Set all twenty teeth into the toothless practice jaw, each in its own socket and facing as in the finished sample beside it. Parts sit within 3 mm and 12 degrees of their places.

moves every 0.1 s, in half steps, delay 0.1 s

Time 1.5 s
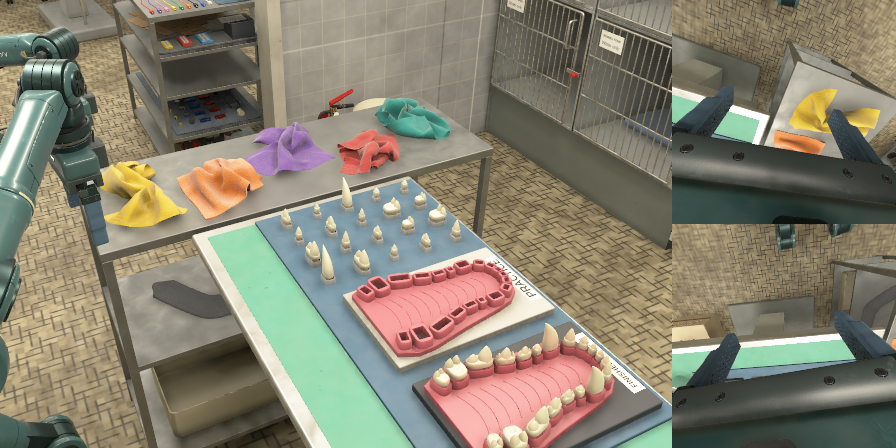C534 R406641464500600500445500583110e401615395 L375662551499600500445500583110e304621572

hold
R500496500 L500496500
R500486500e500486500 L500486500e500486500
R500472500e500470500 L500470500e500470500
R500458500e500458500 L500458500e500458500
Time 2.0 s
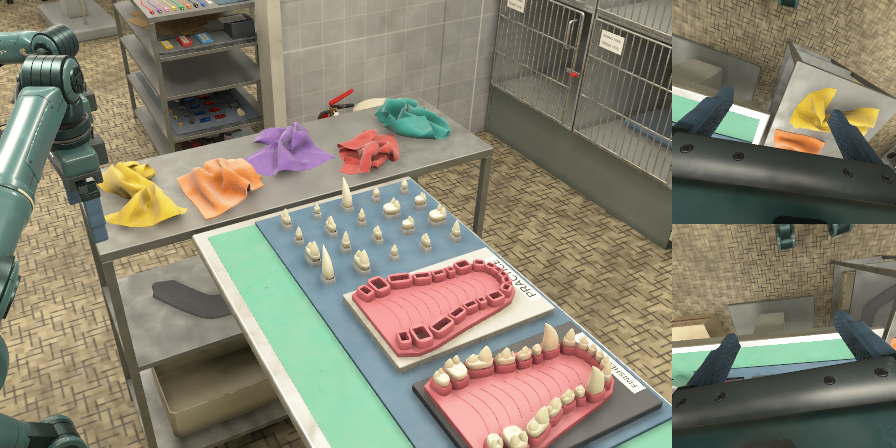C534 R406638464500600500445500583110e401612395 L375658551499600500445500583110e304618572

R500448500e498454503 L500448500e501454498
R500448500e498454503 L500448500e501454498
R500454500e500456500 L500454500e500456500
R500456500e502456501 L500456500e500456500
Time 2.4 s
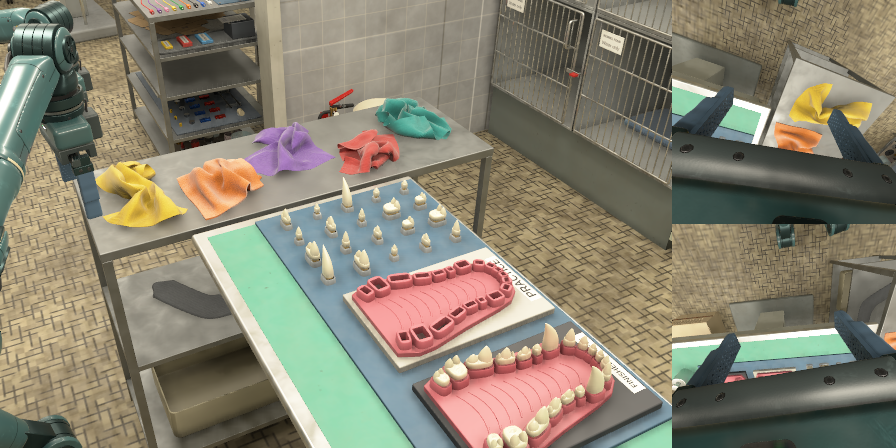C534 R406628464500600500445500583110e401602396 L375648551499600500445499583110e304608571

R500458500e500456500 L500458500e500456500
R500456500e500458500 L500456500e500456500
R500458500e500458500 L500458500e500458500
R500458500e500458500 L500458500e500458500
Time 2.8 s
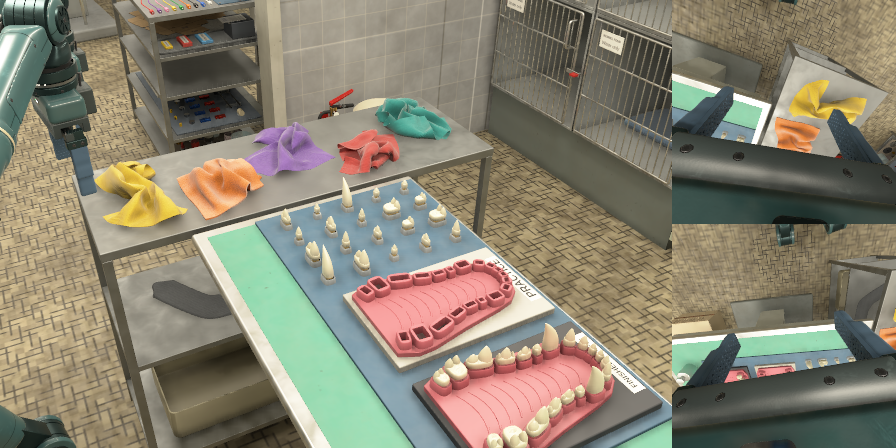C534 R406618464500600500445500583110e401593396 L375638551499600500445500583110e304599571

R500460500e500458500 L500460500e500458500
R500458500e500458500 L500460500e500458500
R500464500e501460498 L500464500e499460502
R500476500e503466495 L500476500e500466504
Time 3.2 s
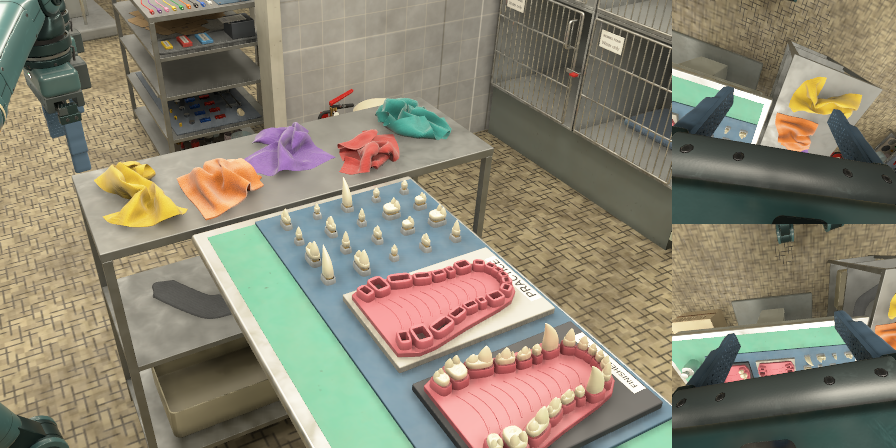C534 R406610464500600500445500583110e401584395 L375630551499600500445500583110e304590571

L500490500
hold
hold
hold
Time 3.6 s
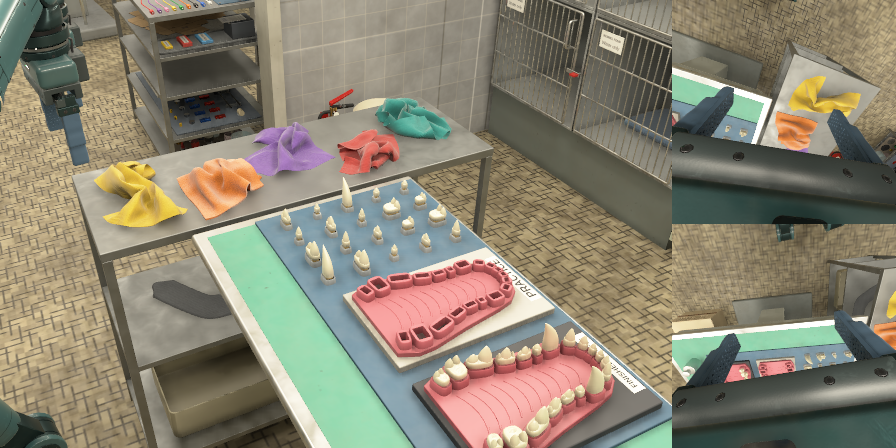C534 R406609464500600500445500583110e402582395 L375629551499600500445500583110e304588572

hold
B500500499
B500500494
B501500485
B502499474
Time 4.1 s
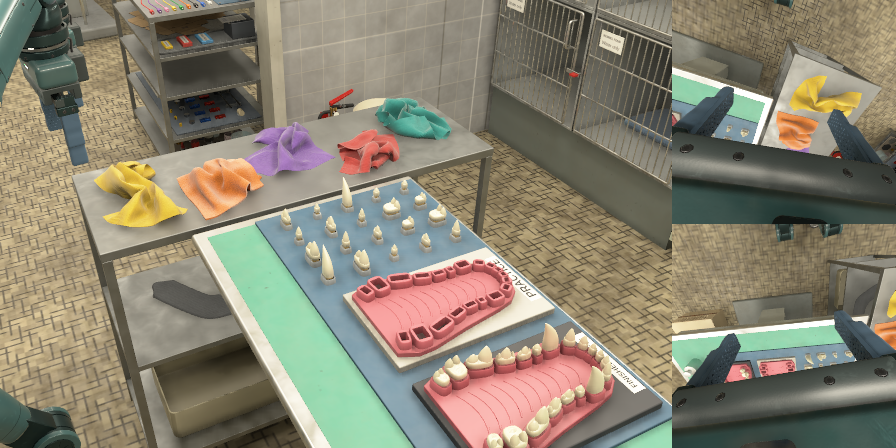C534 R406609463500600500446500584110e400582394 L376629550499600500446500584110e306588572

B503499464
B503499454
B504499446
B505498438
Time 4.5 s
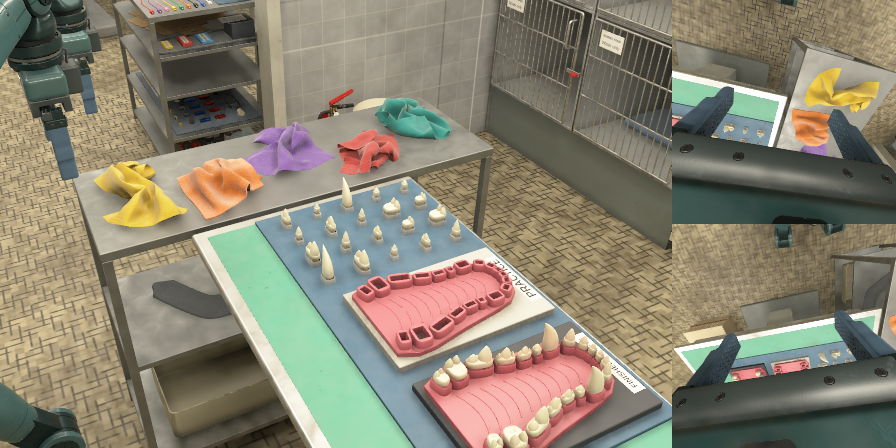C534 R407609452500600500458500591110e392582384 L388629542499600500458500591110e322588573

B505498431
B505498426
B505497422
B506497419
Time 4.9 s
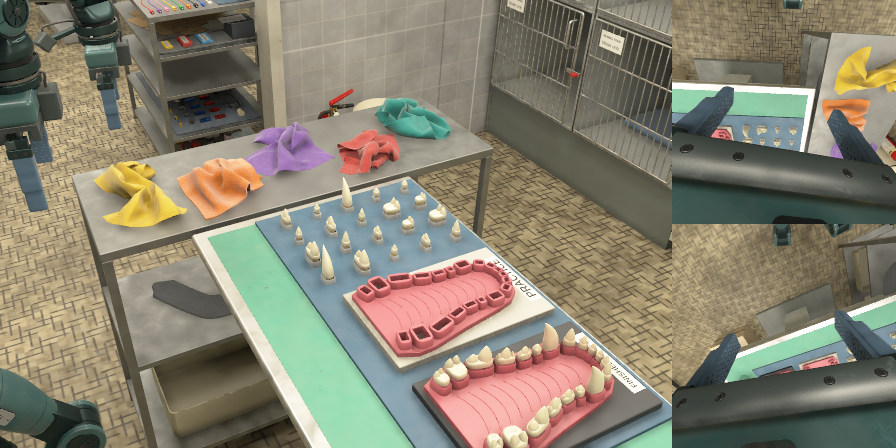C534 R405609434500600500478500597110e376582370 L406629526499600500478499597110e348588570

B506498417
B506498417
B506498419
B505497422
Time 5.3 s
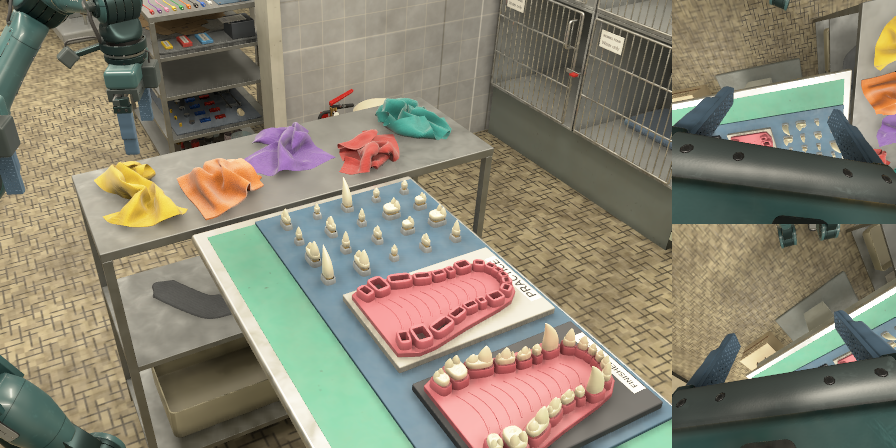C534 R398609414500600500502500600110e355582360 L422629503499600501502499600110e376588560

B505498426
B505498431
B505498437
B504498445
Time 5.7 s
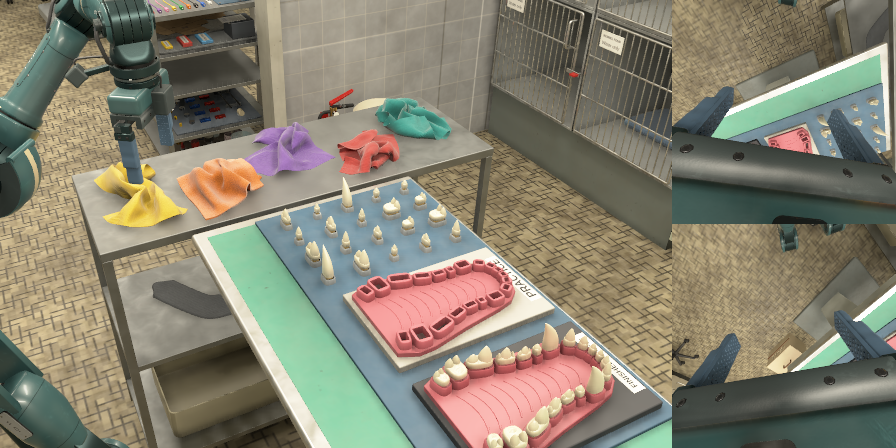C534 R389609399500600500522500597110e336582355 L430629481499600501522499597110e397588547

B503499454
B502499463
B502499473
B501500484
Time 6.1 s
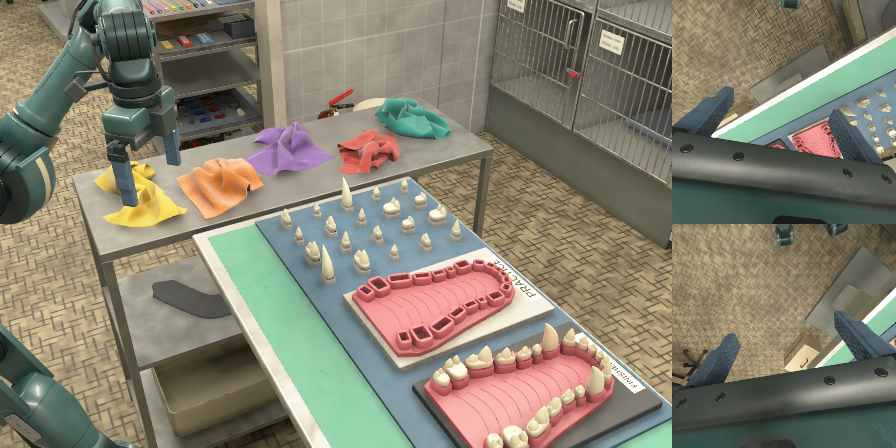C534 R382609391500600500533500594110e324582354 L432629469499600501533499594110e407588537

B502500494
B507503499
B516507500
B528512500
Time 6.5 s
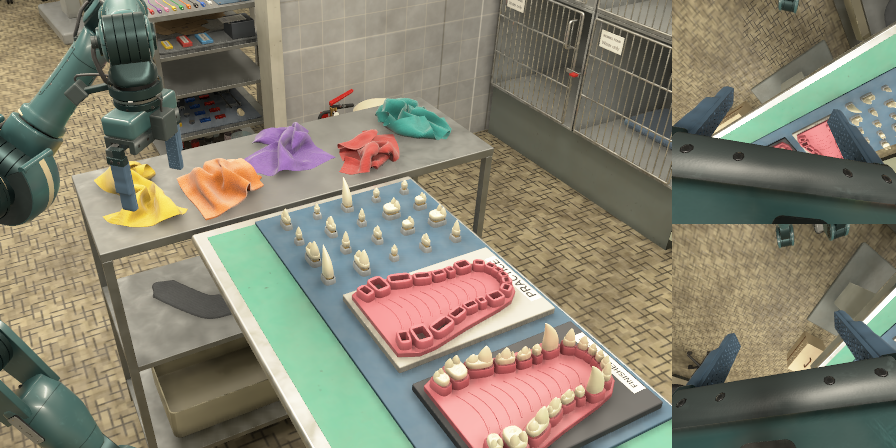C534 R384609391501600500534500594110e326582354 L435628468500600501535499594110e411588537

B538516500
B547520500
B554523500
B559525500
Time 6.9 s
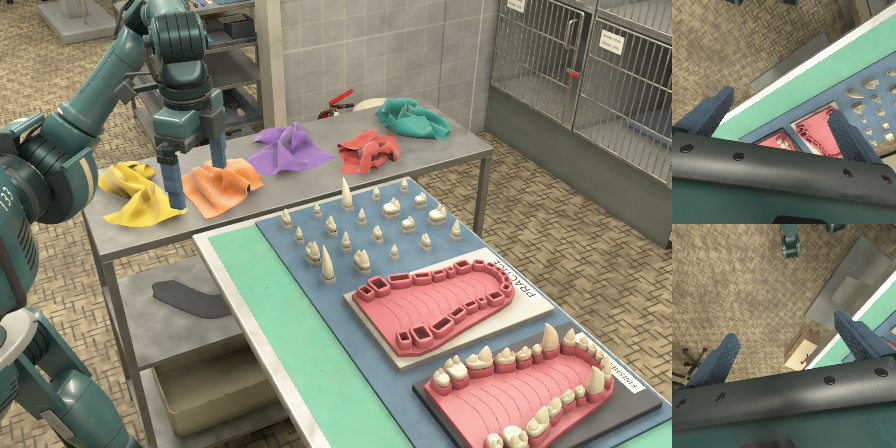C534 R405609392500600500534500594110e347582355 L456629469500600501534499594110e431588538

B562526500
B562526499
B561525499
B557524500
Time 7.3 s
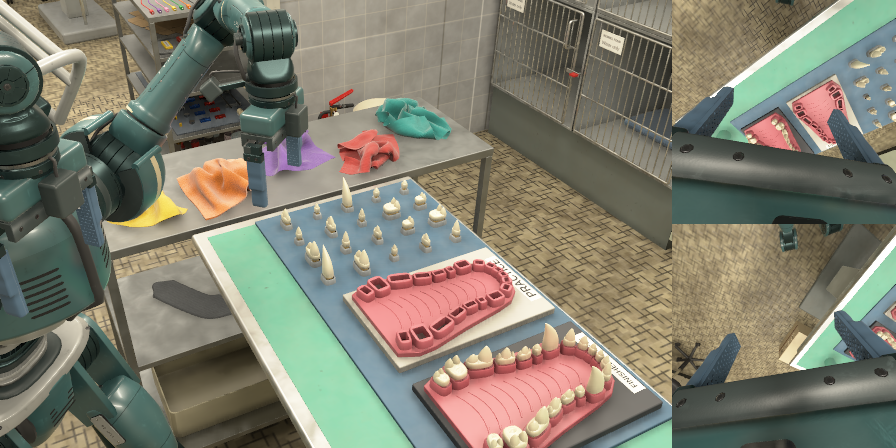C534 R433609393500600500535500594110e375582356 L485629470499600501535500594110e460588539

B551522500
B542518500
B533514500
B523510500
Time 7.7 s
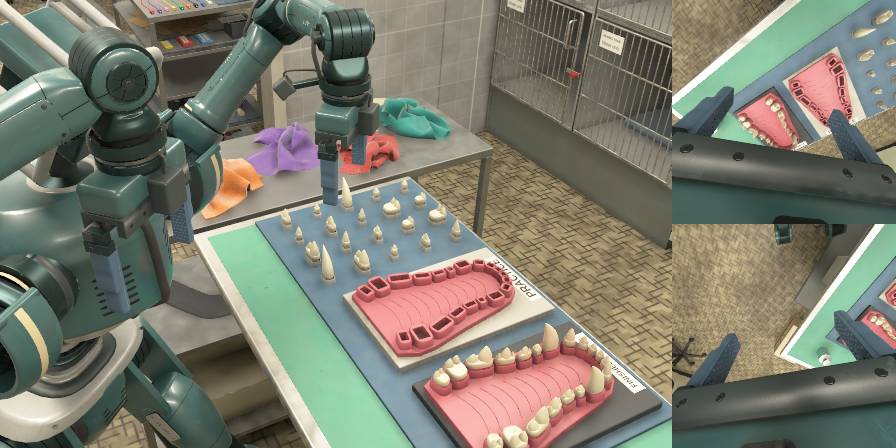C534 R454609394500600500535500594110e395582357 L505629471499600501535500594110e480588540

B512505500
hold
hold
hold
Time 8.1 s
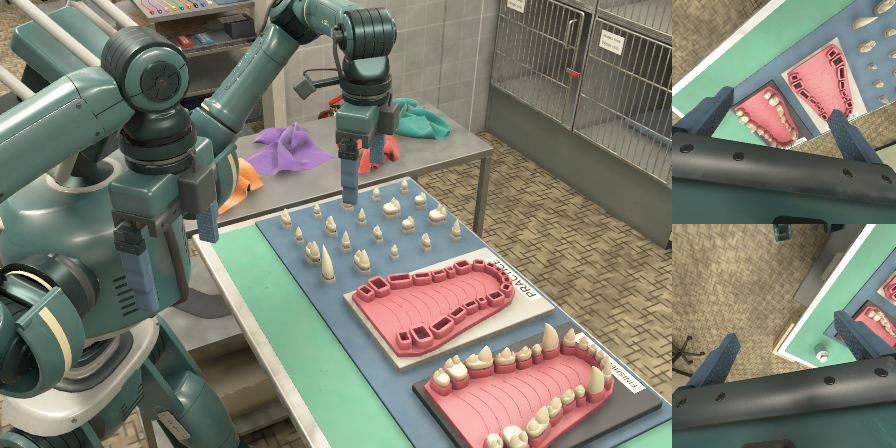C534 R457609394500600500535500594110e399582357 L508629471499600501535500594110e483588540

hold
R503500501
hold
hold
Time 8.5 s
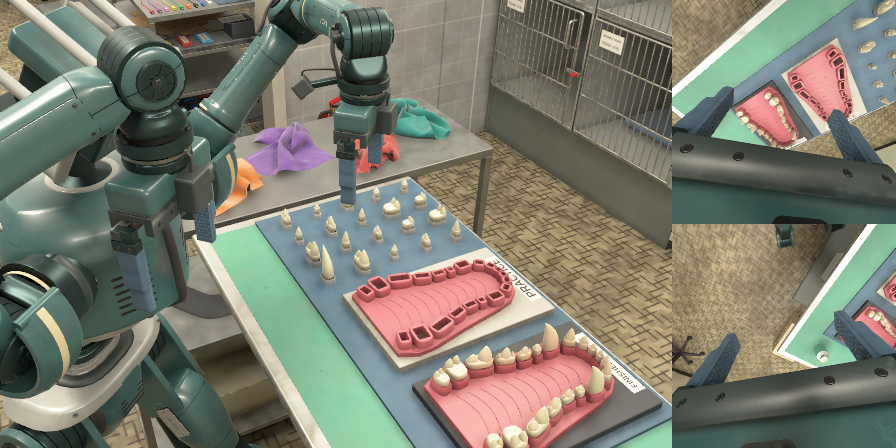C534 R457609394500600500535500594110e398582357 L508629471499600501535499594110e483588540

hold
hold
E509501
E532503
E565507
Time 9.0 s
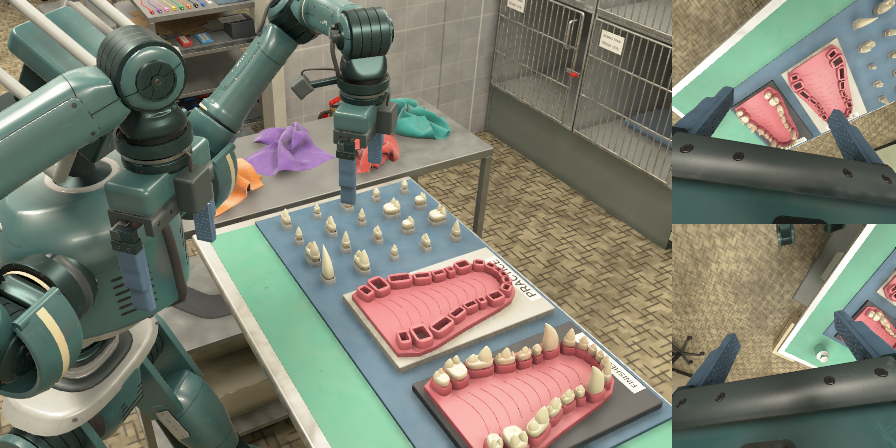C534 R457609394500600500535500594110e398582357 L508629471499600501535499594110e483588540

E600510
E626513
E640514
E639514
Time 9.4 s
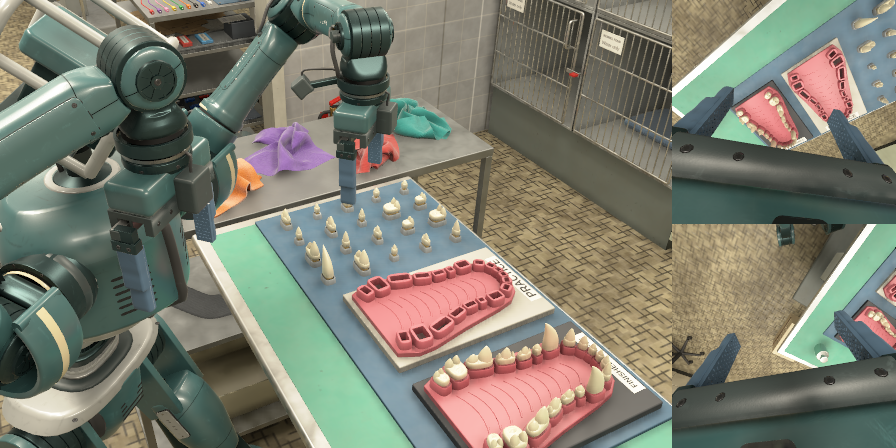C534 R457609394500600500535500594110e398582357 L508629471499600501535500594110e483588540

E623512
E595510
E558506
hold
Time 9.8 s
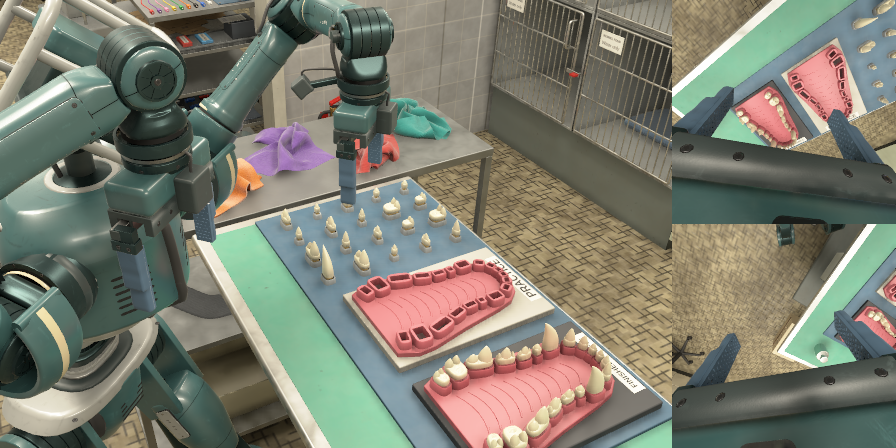C534 R457609394500600500535500594110e398582357 L508629471499600501535500594110e483588540

hold
hold
hold
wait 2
L501500503500498500460
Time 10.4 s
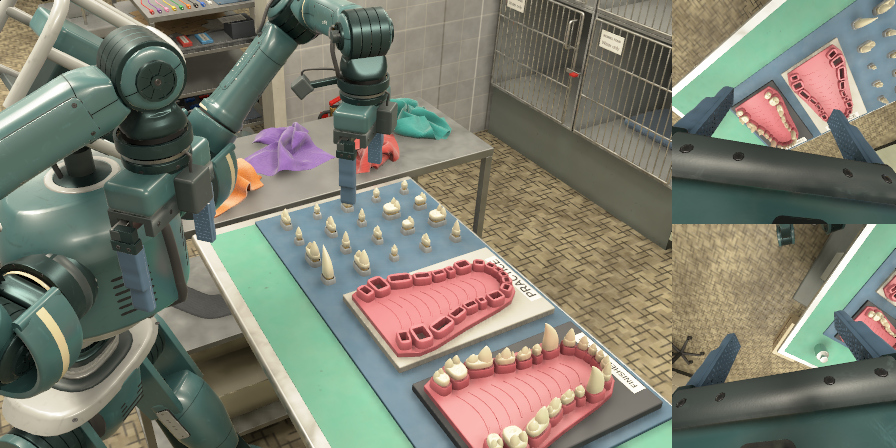C534 R457609394500600500535500594110e398582357 L508629471499600501535500594110e483588540

L503500509500494500460
L508500527500486500460
L515502546500476500460
L520506571500464500460
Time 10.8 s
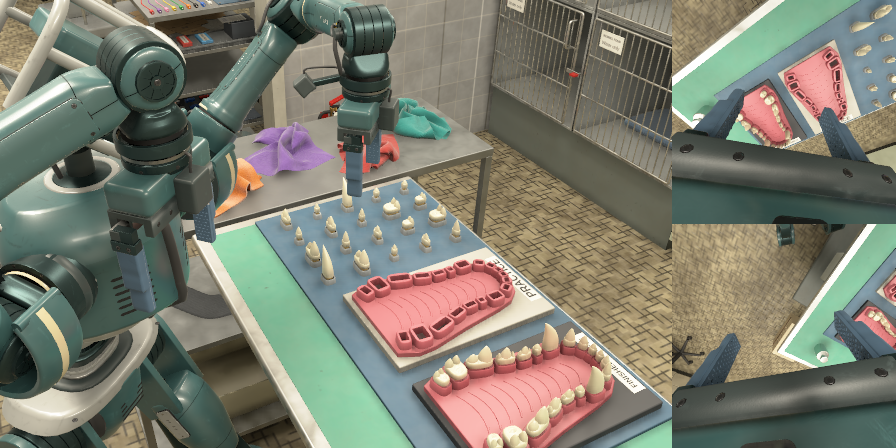C534 R457609394500600500535500594110e398582357 L510629476499600501525499597079e483590544

L527510590500454500464
L532514603500446500500
L534518611500442500500
L533526613500440500500e490568573
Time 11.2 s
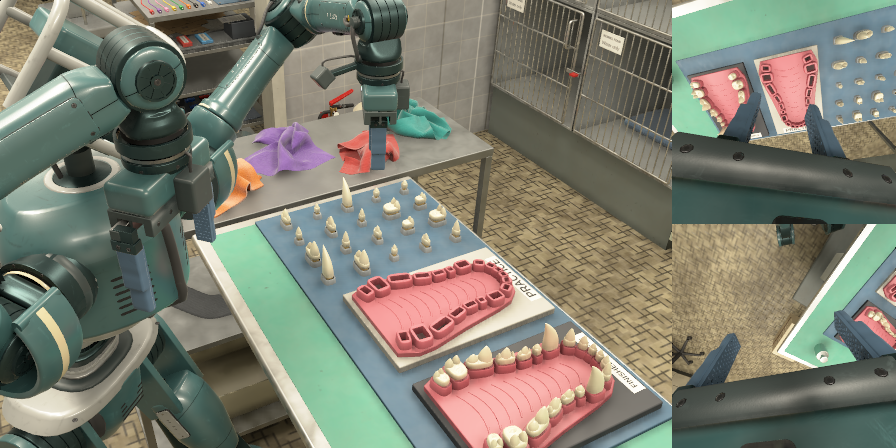C534 R457609394500600500535500594110e398582357 L516632497499600500488500599043e479598559

L534532611500440500500
L536538613500440500500
L536542613500440500500e485578555
L536548613500440500500
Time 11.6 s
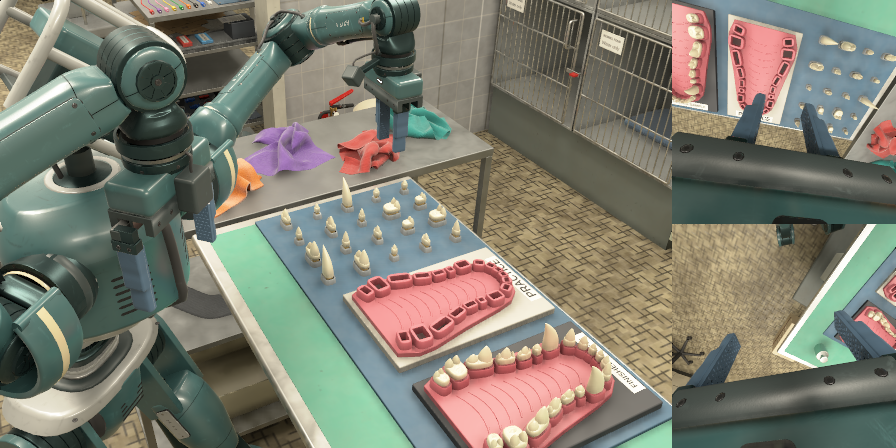C534 R457609394500600500535500594110e398582357 L523639520499600499446500584043e477614572

L537554614500440500500
L536560613501440498500
L535566614503440499500
L535572614502440501500
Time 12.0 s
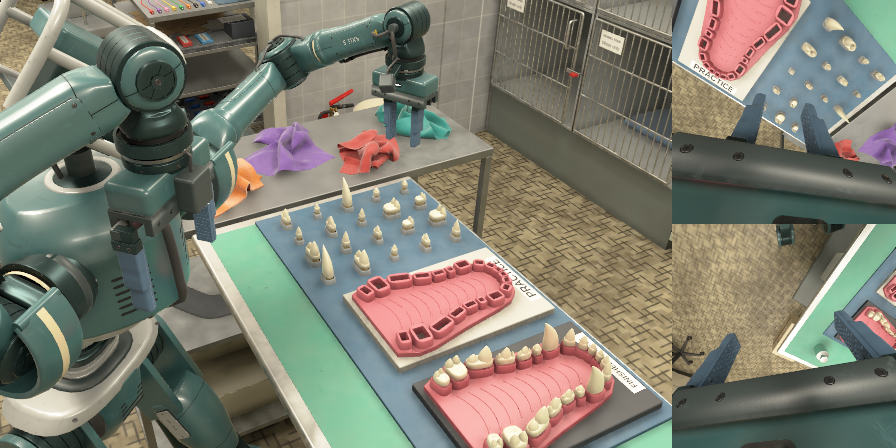C534 R457609394500600500535500594110e398582357 L530652544500600499415500553043e472629580

L537578614500440500500
L537584614501440498500
L537588614501440498500
L537594614501440498500
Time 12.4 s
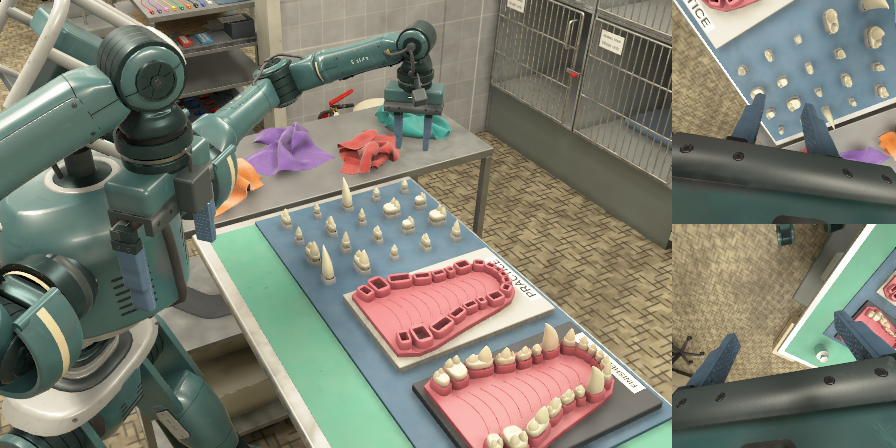C534 R457609394500600500535500594110e398582357 L537670568499600499401500512043e468639583

L537600614501440498500
L536600608501444498500
L535596600501448498500
L528580581501458498500
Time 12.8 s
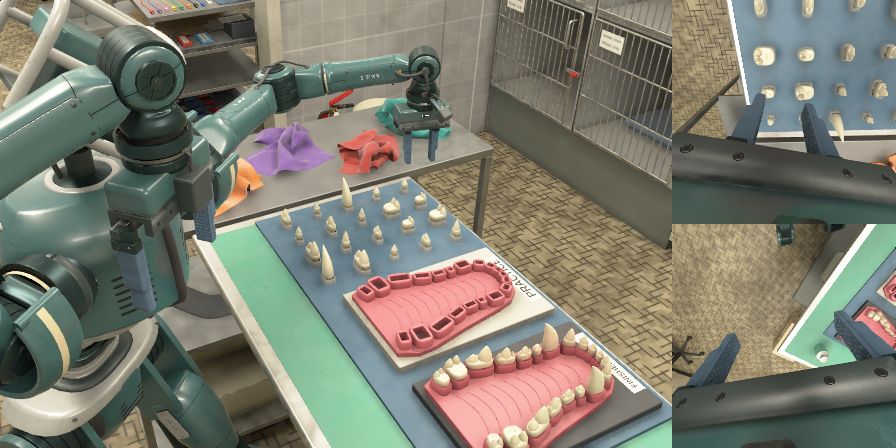C534 R457609394500600500535500594110e398582357 L544691591499600499404499471043e470640582

Re498500499 L522560560501468498500e530496484
L517534535501482498500
L509518516501492498500
L507506504
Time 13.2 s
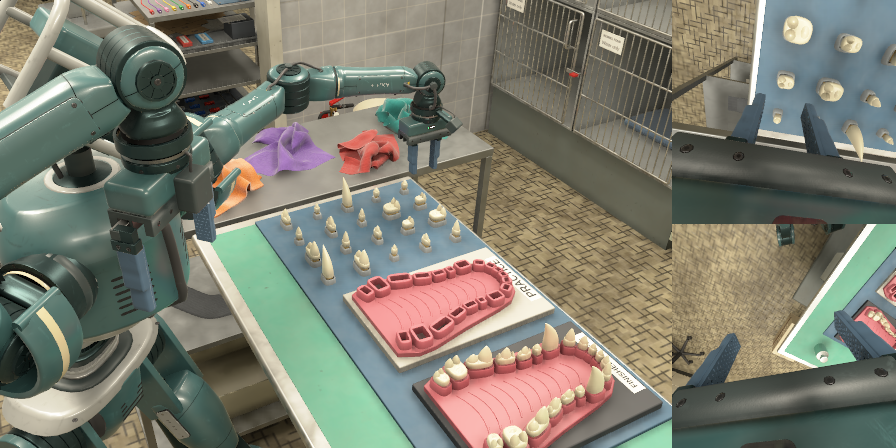C534 R457609394500600500535500594110e398582357 L547699600500600500410500456043e474639580

hold
hold
hold
L498538496
L496572495501498503500
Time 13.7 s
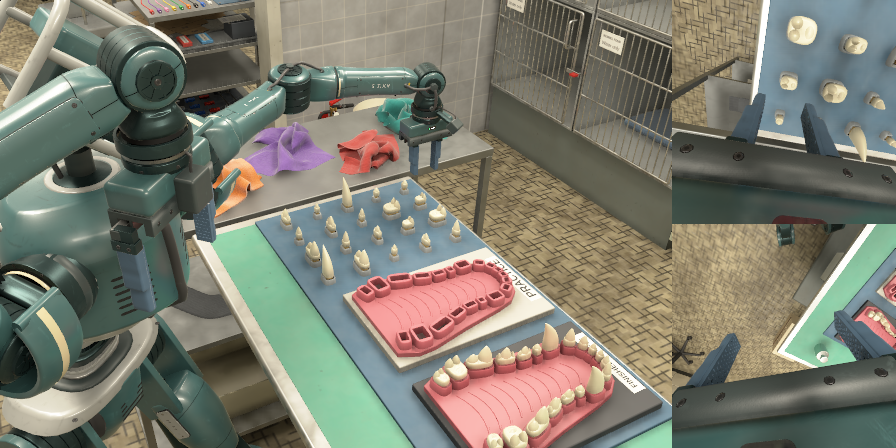C534 R457609394500600500535500594110e398582357 L547700600500600500410500456043e475640580

L493572496
L496544495
L495518497
L498504499
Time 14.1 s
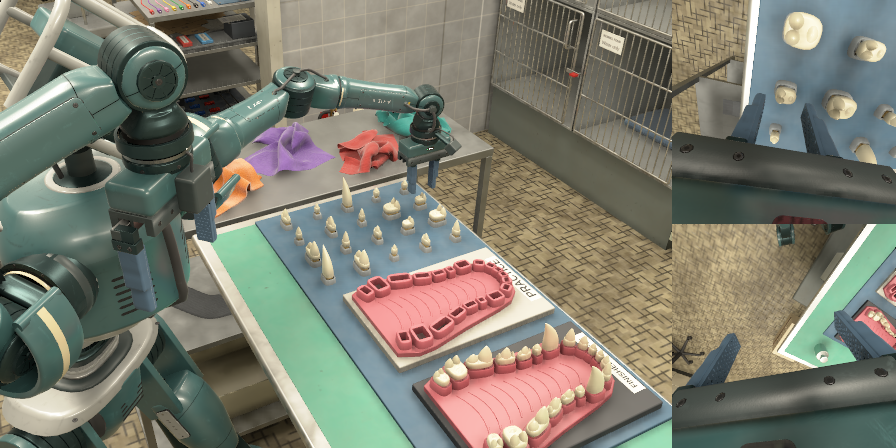C534 R457609394500600500535500594110e398582357 L546713599499600500411499455043e475641579

hold
hold
L501512498
L501524498501500503500
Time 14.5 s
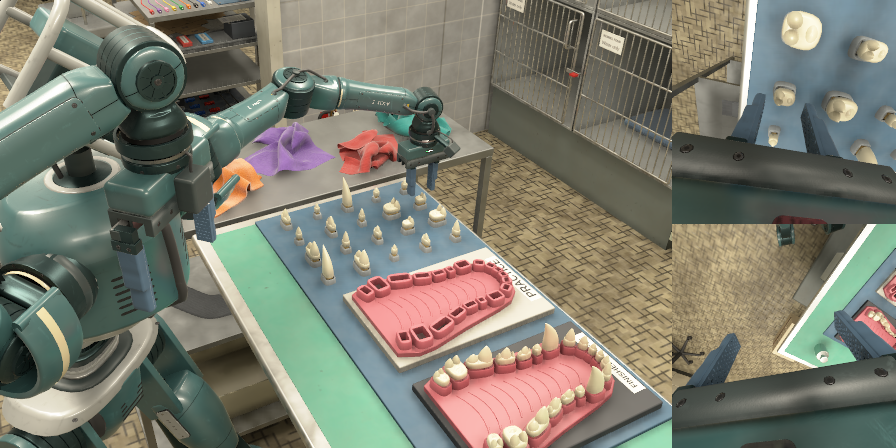C534 R457609394500600500535500594110e398582357 L546713599499600500411499455043e476642579

L500528500
L500524500
L500516500
L500508500500502500460
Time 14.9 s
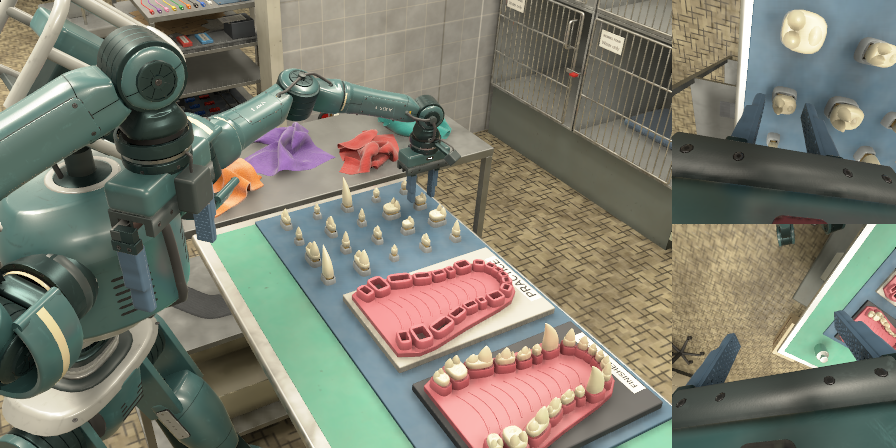C534 R457609394500600500535500594110e398582357 L546718598498600501411498455043e478642578

L500502500500502500460
L500500500500500500462
hold
hold
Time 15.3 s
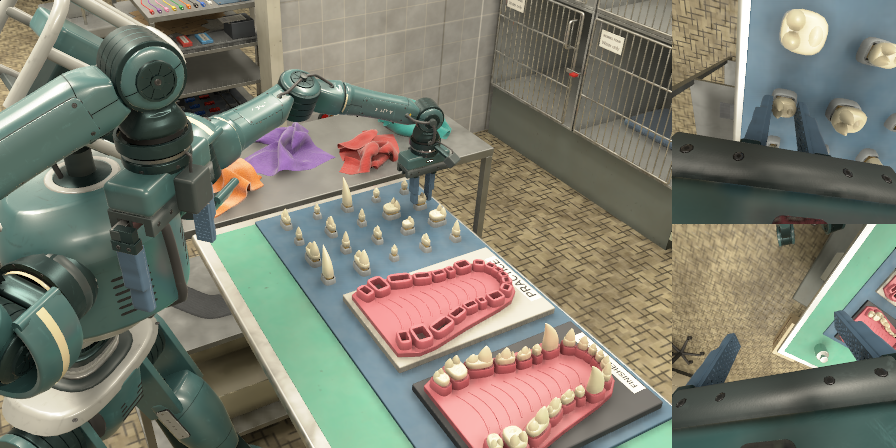C534 R457609394500600500535500594110e398582357 L546719598498600501410498456026e478642578

hold
L500498500
L500490500
L500476500
L498452496500498500500
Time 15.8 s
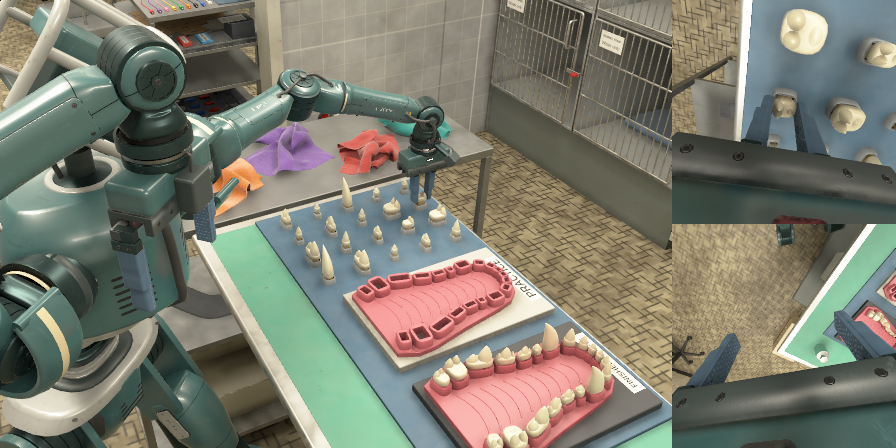C534 R457609394500600500535500594110e398582357 L546717598498600501410498456025e477642578

L494432487500492500500
L485438461500478500500
L474458430500460500500
L463480401498442499500
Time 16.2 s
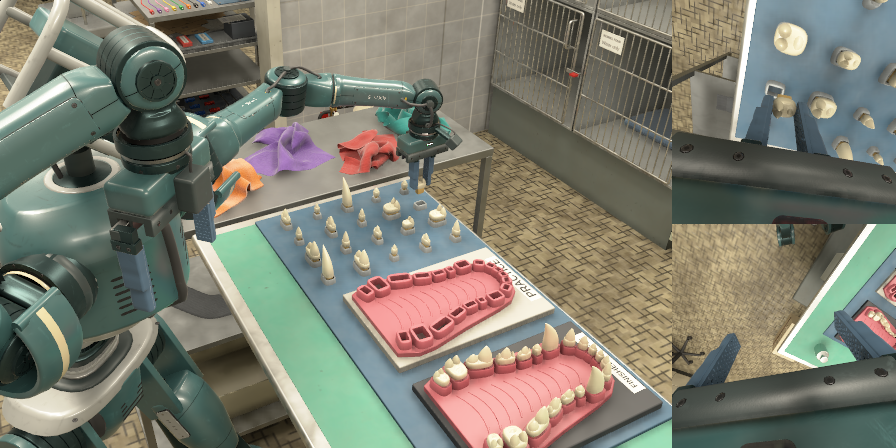C534 R457609394500600500535500594110e398582357 L543705591498600501419499442025e470642582

L453494382497430501500
L449500375497426501500
L448502372499424502500
L449502370499424502500
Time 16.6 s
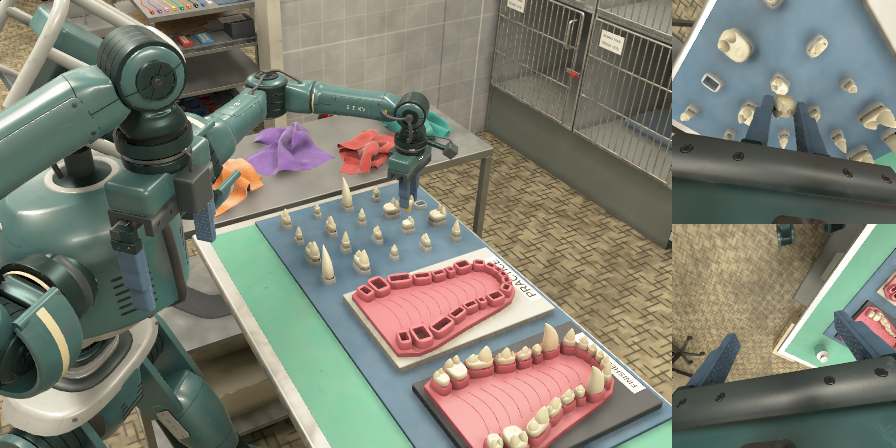C534 R457609394500600500535500594110e398582357 L533704565499600501458501409025e461646586

L448502372497424501500
L448502372497424501500
L448502372498422503500
L448502372498424503500
